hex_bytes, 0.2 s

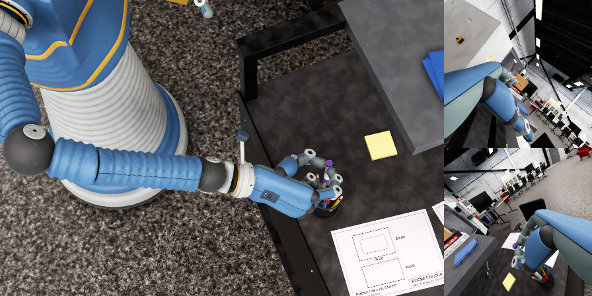R 178 1717 667, 68 47 57, 63 2 -77, 0, tips 30 56 176, 33 91 179, 11 73 101, -19 69 90. L -56 1552 1104, 70 9 -71, -70 31 -65, 154, tips 26 17 196, 37 -167 199, 7 -168 200, -22 -169 194. Camera 2986, -5 92 39, 100 5 0

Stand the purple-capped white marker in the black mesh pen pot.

7828A97FD82E8328A3FFF800800800800800800800800800800800800801805808800800800000800800800800800800800800800800800800
